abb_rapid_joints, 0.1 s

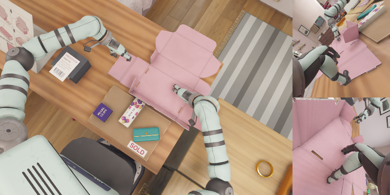R joints 50 46 -42 90 95 -66 -29, 546 -142 12, 26 -2 -97, 18 98 3, 81, tips 13 -11 103, 18 88 104, 3 90 105. L joints 59 54 -53 76 137 -72 -44, 540 177 43, -1 -19 -98, -15 97 -19, 31, tips 13 -9 91, 13 -69 92, 5 -37 63. Torso joints 259. Base. Camera 227 -119 976, 23 11 -97, 53 -85 2
T_ROB_R: MoveAbsJ [49.8,46.1,-42.3,89.9,95.3,-66.3,-28.6], vmax, fine, tool0;
T_ROB_R: g_MoveTo 80.6;
T_ROB_R: Set_thumb [12.7,-10.7,103.2];
T_ROB_R: Set_index [17.9,88.3,104.0];
T_ROB_R: Set_middle [3.0,90.1,105.4];
T_ROB_L: MoveAbsJ [59.4,53.8,-52.8,75.8,137.0,-71.7,-44.0], vmax, fine, tool0;
T_ROB_L: g_MoveTo 31.2;
T_ROB_L: Set_thumb [13.2,-9.2,90.8];
T_ROB_L: Set_index [12.9,-69.2,91.7];
T_ROB_L: Set_middle [4.9,-36.8,62.6];
Set_torso [259.3];
Set_base [0.0,0.0,0.0];

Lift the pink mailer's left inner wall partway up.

T_ROB_R: MoveAbsJ [49.3,45.1,-42.8,88.4,94.7,-66.0,-30.0], vmax, fine, tool0;
T_ROB_R: g_MoveTo 72.1;
T_ROB_R: Set_thumb [19.6,6.3,107.2];
T_ROB_R: Set_index [21.3,73.4,107.1];
T_ROB_R: Set_middle [3.0,90.3,105.4];
T_ROB_L: MoveAbsJ [59.3,51.2,-52.5,69.6,140.2,-77.7,-49.0], vmax, fine, tool0;
T_ROB_L: g_MoveTo 30.8;
T_ROB_L: Set_thumb [12.9,-9.1,90.7];
T_ROB_L: Set_index [13.0,-68.8,91.5];
T_ROB_L: Set_middle [4.9,-36.1,62.2];
Set_torso [258.4];
Set_base [-0.1,0.0,0.0];
